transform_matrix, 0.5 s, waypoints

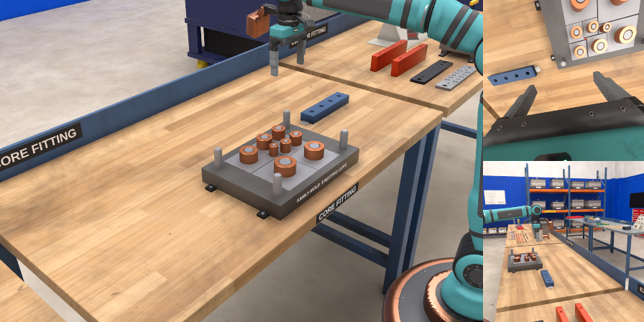R 666 112 1104, 0 0 -100, 2 100 0, 110. Camera -150 1231 1619, 57 -64 -51, -75 -66 -2
matrix: -1.000 0.016 -0.003 0.666 0.016 1.000 0.002 0.112 0.003 0.002 -1.000 1.104; gripper: 0.110

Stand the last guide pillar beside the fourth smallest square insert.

done
